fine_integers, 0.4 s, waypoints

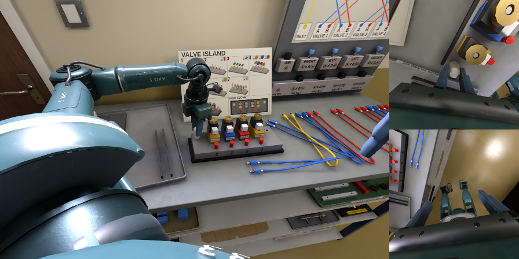R 349 -51 1206, 0 0 -100, 0 -100 0, 110. L 407 376 979, 0 0 -100, -33 -94 0, 24. Base. Head 46 40. Camera 89 61 1354, 54 55 -64, 72 -70 0
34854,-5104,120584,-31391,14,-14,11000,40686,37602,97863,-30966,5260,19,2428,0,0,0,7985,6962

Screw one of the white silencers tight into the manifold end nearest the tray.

34867,-5099,120578,-31391,14,-11,11000,40618,37515,97669,-30966,5277,16,3928,2,11,-1,7965,6962
